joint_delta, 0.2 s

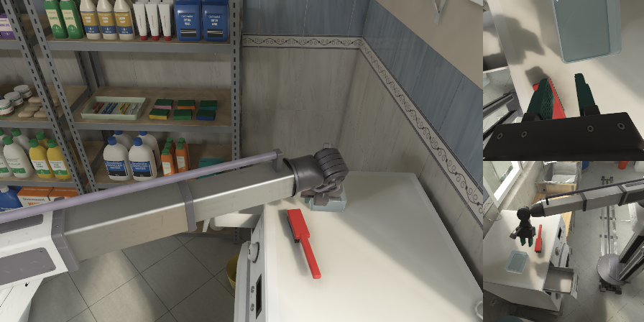R joints -24 192 192 24 -79 -67, 769 399 1246, 1 44 -90, 100 -3 0, 34. Torso joints 940. Base. Camera 603 -266 1869, -4 79 -61, 100 5 0

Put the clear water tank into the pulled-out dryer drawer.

R483506506501508515500 T499 B500500500
